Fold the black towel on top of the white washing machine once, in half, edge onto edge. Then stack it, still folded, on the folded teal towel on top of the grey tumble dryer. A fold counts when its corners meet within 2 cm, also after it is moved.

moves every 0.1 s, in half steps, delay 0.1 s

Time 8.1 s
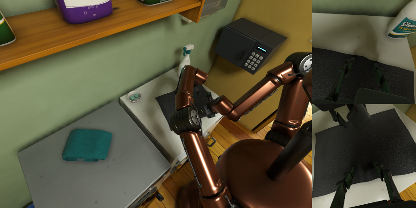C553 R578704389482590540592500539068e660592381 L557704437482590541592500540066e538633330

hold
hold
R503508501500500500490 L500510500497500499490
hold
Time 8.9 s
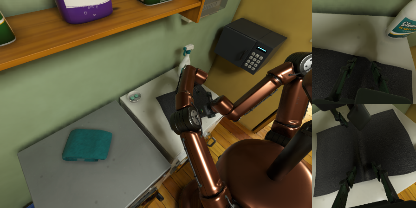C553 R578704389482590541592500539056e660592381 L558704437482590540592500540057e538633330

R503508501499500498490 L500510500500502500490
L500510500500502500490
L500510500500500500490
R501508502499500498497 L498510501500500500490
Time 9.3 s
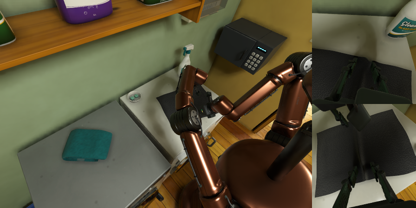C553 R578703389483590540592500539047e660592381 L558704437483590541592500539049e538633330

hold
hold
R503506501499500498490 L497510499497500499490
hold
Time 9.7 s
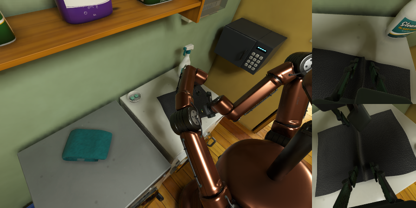C553 R578703389483590540592500539043e660592381 L558704437482589541592500539042e538633330

R501508502 L500510500
R501508502500500500497
hold
R502506499 L500510500
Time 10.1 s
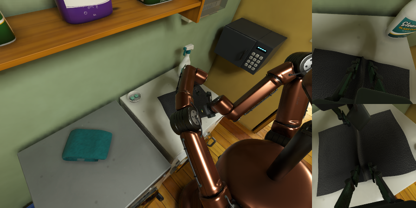C553 R578703389483590540592500539033e660592381 L557704437482590540592500539033e538633330

R503506501499500498490 L500510500500500500490
R501508502
hold
R500506500498500501497
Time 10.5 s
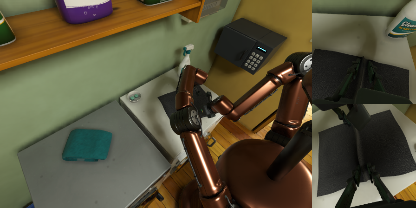C553 R578704389483590540592500539024e660592381 L558704437482590541592500539026e538633330

L498510501499500498497
R500506500
hold
hold
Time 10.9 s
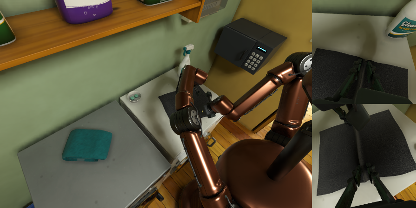C553 R578704389482590540592500539022e661592381 L558704437483590541592500539021e538633330

R500506500499500498490 L499508498498500501490
R500508500
L500510500
R500506500500500500495 L498508501500500500500
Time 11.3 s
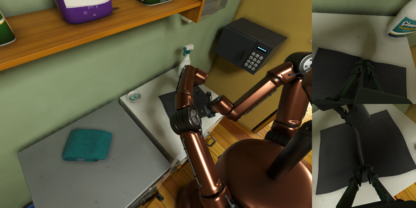C553 R578704389483590540592500539014e660592381 L558704437483590540592500539012e538633330

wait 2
R501506502
L498510501
hold
L498508501
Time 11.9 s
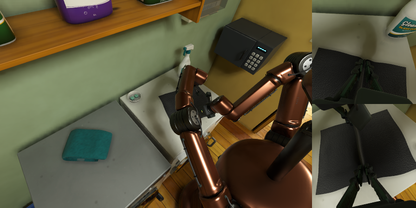C553 R578704389483590540592500540011e660593381 L558704437483590541592500539012e538633330

R501508502
hold
L498510501
hold
R503506501499502498495 L498508501500500500494
R501506502499502498495 L498508501500500500494
R501508502499502498495 L498508501500500500495
hold
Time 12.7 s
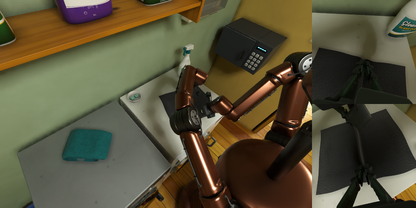C553 R578704389483590540592500539007e660593382 L558704437483590541592500539007e538633330

L498508501
hold
hold
L498510501
hold
hold
L498508501
R502508503
hold
hold
L498510501
R503506501
hold
R503508501 L498508501
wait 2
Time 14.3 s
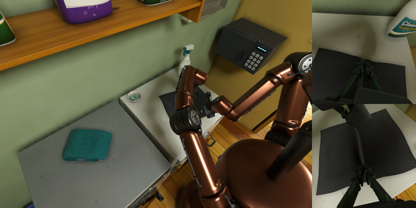C553 R578704389483590540592500539006e659593382 L558704437483590541592500539006e537633330

hold
hold
L498510501
hold
hold
L498508501
hold
hold
hold
hold
hold
L498510501
hold
hold
L498508501
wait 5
L498510501
hold
L498508501
hold
hold
L498510501
hold
L498508501
hold
hold
hold
hold
R503492501e512506511 L498492501
R503470501e528512520 L499470498
R502434499e549522535 L499436498
R502398496498498501490e565532544 L501398494
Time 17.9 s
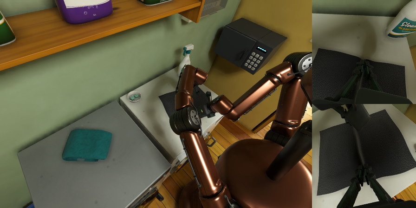C553 R578703390483590540592500539005e661593383 L557703438483590540592500539006e538633330

R503372493e564538547 L503370493500500500500
R506360494e557540547 L505360492
R504356495e539540541 L503358493
R504354495e522536538 L503356493
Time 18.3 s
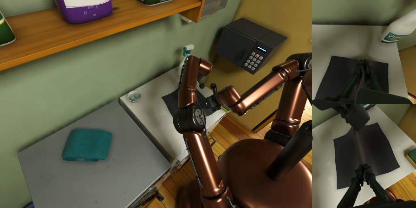C553 R578684389482590539592501540005e671598389 L558684437483590540592500539006e540627328

R506356494e506534534 L503356493
R504364495e492530532 L503364493497500499500
R504386495e484526527 L501388494
R502412496e483520521 L502414496
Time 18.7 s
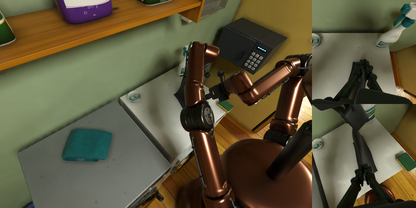C553 R579662388482590539592501540005e674604395 L558662436483590540592500539006e546622327

R501446497e484512513 L502448496
hold
L502488499
R500498500
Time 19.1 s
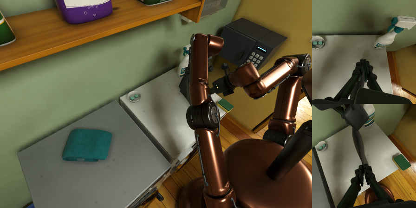C553 R579653388483590539592500540005e672606398 L558654435483590539592500539006e552621328

hold
hold
hold
hold
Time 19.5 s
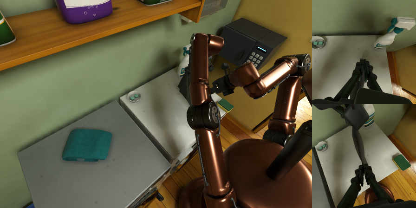C553 R579653388483590539592500540005e672606398 L558653435483590539592500539006e552621328

hold
hold
L499500498
hold
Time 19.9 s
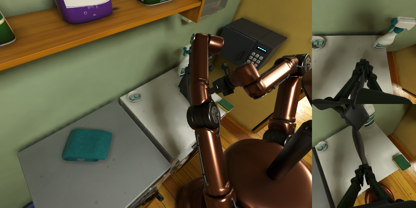C553 R579653388483590539592500540005e672606398 L558653435483590539592500539006e552621328

hold
hold
hold
hold
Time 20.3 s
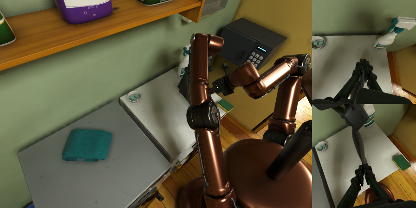C553 R579653388483590539592500540005e672606398 L558653435483590539592500539006e552621328

hold
hold
hold
hold
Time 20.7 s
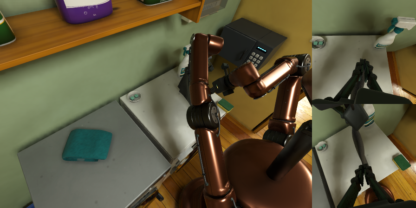C553 R579653388483590539592500540005e672606398 L558653435483590539592500539006e552621328

hold
hold
hold
hold
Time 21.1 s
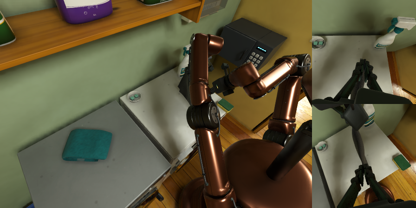C553 R579653388483590539592500540005e672606398 L558653435483590539592500539006e552621328

hold
hold
hold
hold
hold
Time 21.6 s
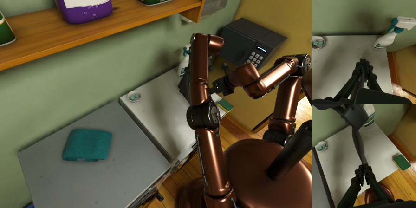C553 R579653388483590539592500540005e672606398 L558653435483590539592500539006e552621328

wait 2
R486498490 L486498490500498500500
R470498479500498500500 L467498479500496500500
R442498462500494500500 L435498459502494499500
R416498448502492499500 L410498442502492499500
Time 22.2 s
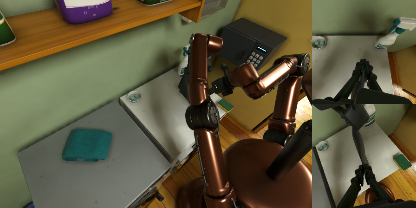C553 R577653387483590539592500540005e670606397 L556653434482590539592501540006e551620327

R398498435500490500500 L390496431502490499500
R386498429501490502500e387474459 L379496424500490500500
R381496425501488502500e386478453 L374496420500490500500
R380496426501488502500e386482446 L373498418500490500500
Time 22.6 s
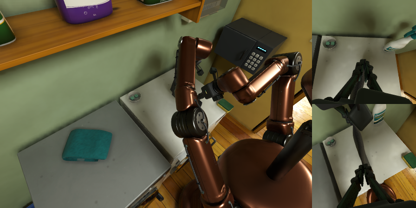C553 R562653377482590539590499544005e655603394 L539653424481590539590500544006e536615317

R379496424501488502500e385490444 L373498418500490500500
R379498424501488502500e385496441 L373498418500490500500
R380498423501488502500e387500437 L374496420500488500500
R380498423499488503500e391504433 L374496420500488500500
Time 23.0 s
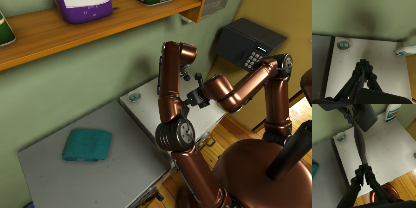C553 R543653366480590538587499549005e637600385 L520653412479590539587500549006e522614304

R380498423499488503500 L373498418498488501500
R382500426499488503500 L373500418498490501500
R399506437501488502500 L374498420498490501500e452506426
R424514454501490502500 L382498426500490500500
